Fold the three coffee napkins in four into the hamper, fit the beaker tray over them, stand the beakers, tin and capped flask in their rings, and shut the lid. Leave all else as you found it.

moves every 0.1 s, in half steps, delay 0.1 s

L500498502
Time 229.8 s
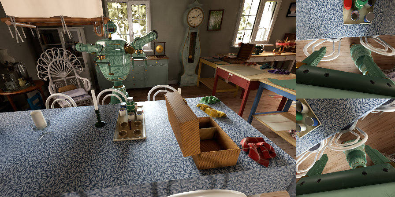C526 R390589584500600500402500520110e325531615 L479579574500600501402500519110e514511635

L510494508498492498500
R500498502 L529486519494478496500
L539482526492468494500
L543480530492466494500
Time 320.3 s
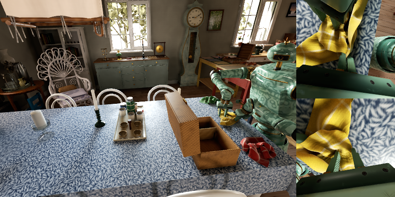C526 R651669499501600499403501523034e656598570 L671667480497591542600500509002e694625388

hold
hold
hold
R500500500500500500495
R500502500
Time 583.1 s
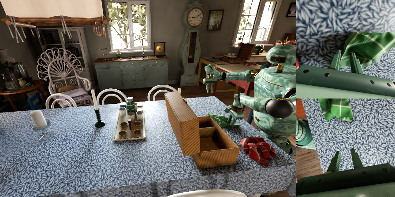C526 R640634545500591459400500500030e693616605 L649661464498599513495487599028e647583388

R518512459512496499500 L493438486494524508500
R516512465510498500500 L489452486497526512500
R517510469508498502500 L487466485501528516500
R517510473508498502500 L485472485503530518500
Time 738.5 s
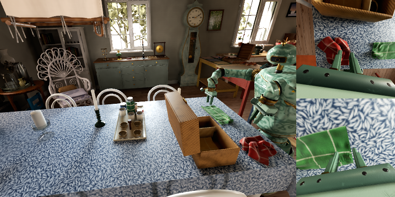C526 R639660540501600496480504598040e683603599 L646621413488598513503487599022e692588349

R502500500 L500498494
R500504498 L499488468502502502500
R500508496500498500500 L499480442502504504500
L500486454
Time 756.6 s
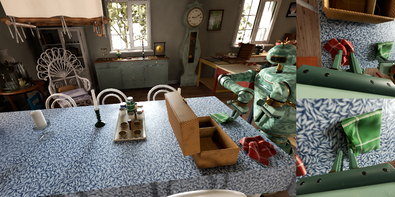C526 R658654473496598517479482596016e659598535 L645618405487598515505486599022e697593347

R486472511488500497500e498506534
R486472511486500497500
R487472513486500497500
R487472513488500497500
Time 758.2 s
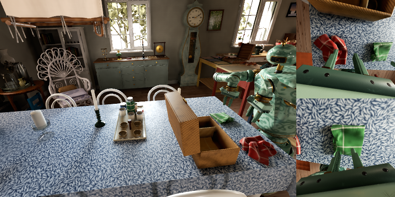C526 R651639494493600494450502587031e662603565 L646622422490599509498491600044e686582352

R497482560496470508500e527522559 L505512564498494496500
R497482558496468508500e531526557 L505512564496494496500e442468545
R499484558496468506500e532524555 L505512564496494496500
R499484560494470506500e537522556 L505512564498494496500
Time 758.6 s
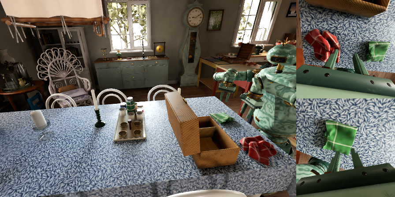C526 R650635508489599487429501570031e670608581 L648626437493600504493495600044e670572364

R497484558494470508500e536522552 L505512564498494496500
R496486554494468506500e538528544 L503516566498496498500
R498490548492470504500 L501518564498498498500
R499496530494482502500 L502512540
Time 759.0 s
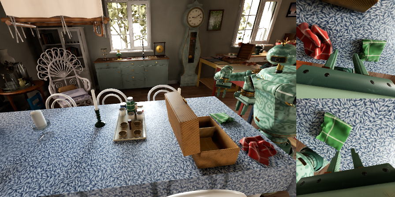C526 R650632519488597480416501554031e676613589 L648629449495600502490498599044e661568375

R500498510 L501504514
hold
hold
hold
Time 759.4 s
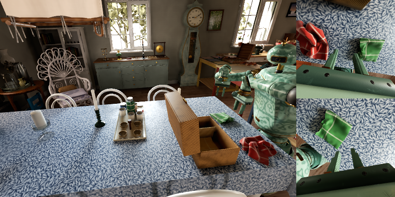C526 R650632521488597477413501550031e679615592 L648630452495600502490498599044e658567380

hold
R501496520496486500500 L501508528498498498500
R500494540490472502500 L501518558496496498500
R498494554488468503500 L499522574496496498500
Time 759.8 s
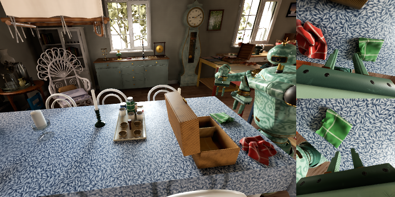C526 R650631524490596475410502544031e681616593 L648631456496600501489499599044e656566382

R500492552488468503500e540512534 L499522572498498498500
R500490546490468502500e537506532 L501522568498498496500
R500492548490468502500e535504528 L501522568498496496500
R500492552488468503500e535498528 L499522570498496498500
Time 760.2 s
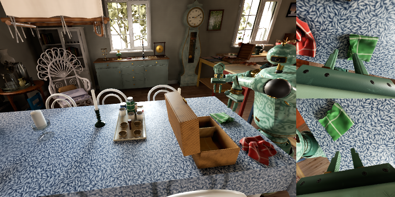C526 R649629537496593463402503518031e691620601 L648637473499600497486503599044e647565404

R500492550488468505500e533498527 L499522570498496498500
R500490550490468504500e529492523 L501522570498498498500
R500492546490470502500e525488521 L501524570498498498500
R501496530494482502500 L497538570498496498500
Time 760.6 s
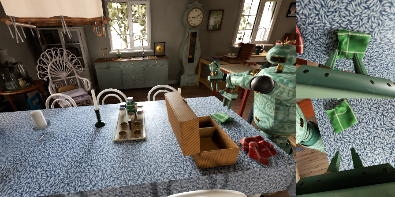C526 R649628547503589455400500494031e698618606 L648642489501600495484505599044e643567422

R500498510 L495554572498494498500
R500498500500498500500 L495562572498494500500
L497558566498494502500
L498536542
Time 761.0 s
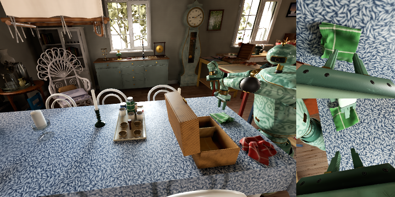C526 R649628549504589454400500491031e698618607 L647653502502600492481508598044e642573436

hold
L500500500
hold
L500502500
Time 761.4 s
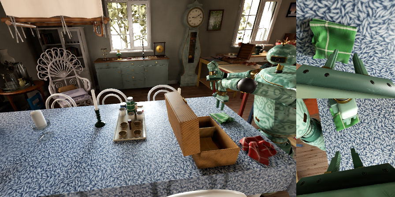C526 R649628549504589454400500491031e698618607 L647656506501600492480508598044e642577442

L500514502
L500526502502498500500
L498532504504496500500
L500534504
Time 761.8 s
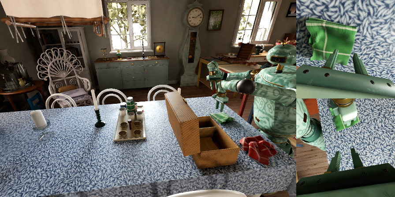C526 R649628549504589454400500491031e698618607 L647660506502600493479507597044e642579442

L500530502
L500526502
L500514500
hold
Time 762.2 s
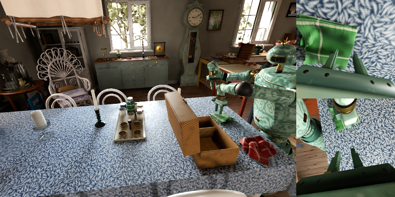C526 R649628549504589454400500491031e698618607 L647666507502600494478506597044e641583443

hold
L502500500
hold
L502502500
L502504500
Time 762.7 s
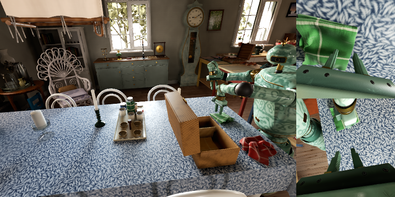C526 R649628549504589454400500491031e698618607 L647667507502600494478506597044e641584443

L500506500
L500508500500498500500
L502508500
L502506500
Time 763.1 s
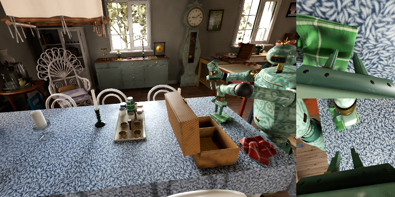C526 R649628549504589454400500491031e698618607 L647668507502600494477506597044e641585443

L502506498
L500508498
L500508500
L502506500
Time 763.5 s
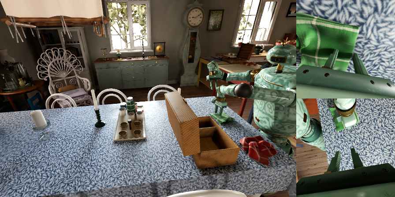C526 R649628549504589454400500491031e698618607 L647670507502600494477506597044e641586443

L502498500
hold
hold
hold
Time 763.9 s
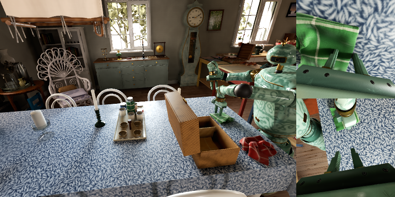C526 R649628549504589454400500491031e698618607 L647670507502600494477506597044e641586443

hold
hold
hold
L502502500
L502504498
L502506498
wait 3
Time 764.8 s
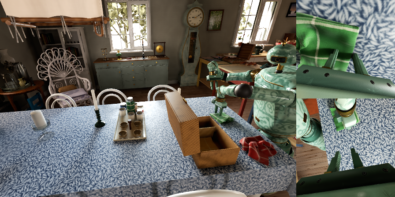C526 R650628549504589454400500491031e698618607 L647670507501600495477506597044e641586443

L500504498
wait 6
L500504498500502502500
hold
hold
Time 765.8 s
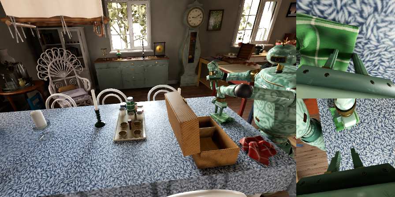C526 R650628549504589454400500491031e698618607 L647670507501600495478505597044e641586443

hold
L500504500500500500495
hold
hold
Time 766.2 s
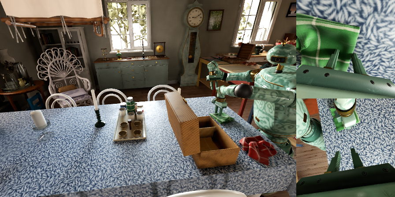C526 R650628549504589454400500491031e698618607 L647670507501600495478505597039e641586443

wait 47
L502504500500500500494
hold
hold
hold
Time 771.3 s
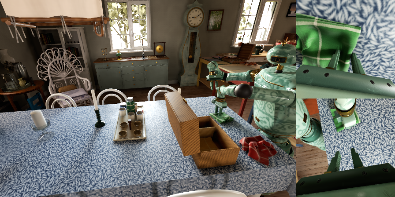C526 R650628549504589454400500491031e698618607 L647670507501600495478505597033e641586443

L500504498500500500494
hold
hold
hold
L500504500500500502494
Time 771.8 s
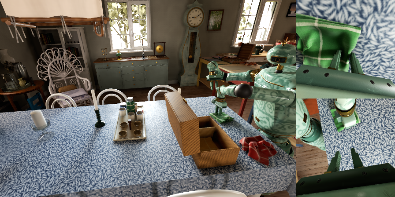C526 R650628549504589454400500491031e698618607 L647670507501600495478505597028e641586443

hold
hold
hold
L500506500500498500494
hold
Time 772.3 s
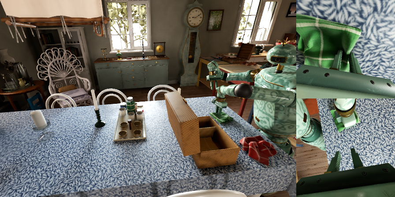C526 R650628549504589454400500491031e698618607 L647670507500600494478506597017e641586443

L502504500
hold
L500504500502500500494
hold
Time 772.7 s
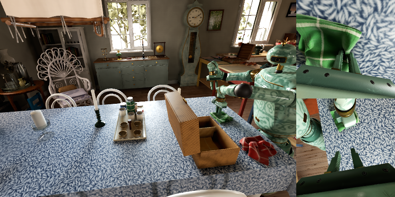C526 R650628549504589454400500491031e698618607 L647670507501600494477506597011e641586443

hold
hold
L500504498500500500496
hold
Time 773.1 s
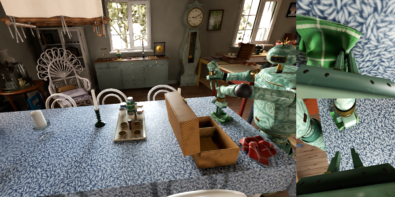C526 R650628549504589454400500491031e698618607 L647670507501600495477505597006e641586443

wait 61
L500502500
L502504498
L502504498
hold
hold
hold
hold
L500500500
hold
L500500500500500500495
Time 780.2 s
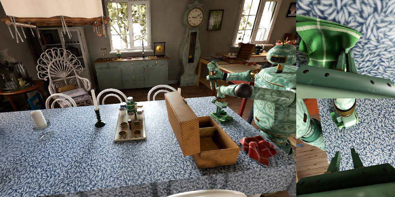C526 R649628549504589454400500491031e698618607 L647670507501600495477505597006e641586443

hold
hold
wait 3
L502500500500500500510
L502500500500500500504
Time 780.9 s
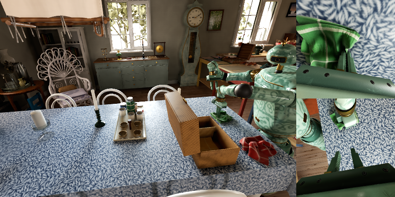C526 R649628549504589454400500491031e698618607 L647670507501600495477505597002e641586443

hold
hold
hold
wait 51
L500494498
